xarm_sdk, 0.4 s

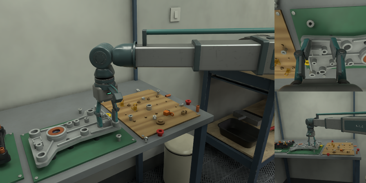R 645 -479 81, 0 0 -100, 100 1 0, 45. Base. Camera 916 139 464, -50 -78 -38, -84 55 -1
arm.set_servo_cartesian([645.2, -479.0, 81.0, 179.7, 0.1, 90.5])
arm.set_gripper_position(399)
base.move(0.0, 0.0, 0.0)

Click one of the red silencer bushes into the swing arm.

arm.set_servo_cartesian([519.8, -425.1, 68.9, 180.0, 0.0, 90.5])
base.move(-0.1, 0.0, 0.0)
